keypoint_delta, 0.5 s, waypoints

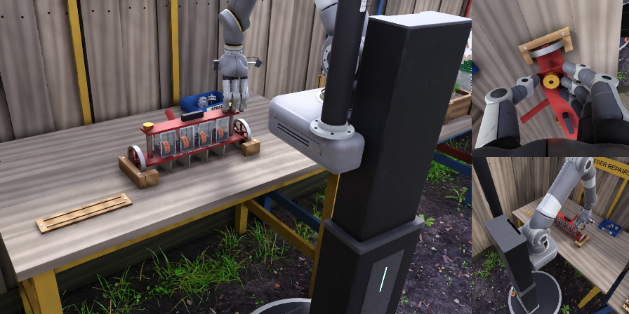R 7 538 1396, 0 100 0, 25 0 -97, 40, tips 0 -33 176, 30 30 178, 0 31 178, -30 30 178. Base. Camera 719, 2 47 88, 100 -4 0

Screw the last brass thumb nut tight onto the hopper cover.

R500500500505500485496500516t500508500i500492500m500491500r500491500 B500500500
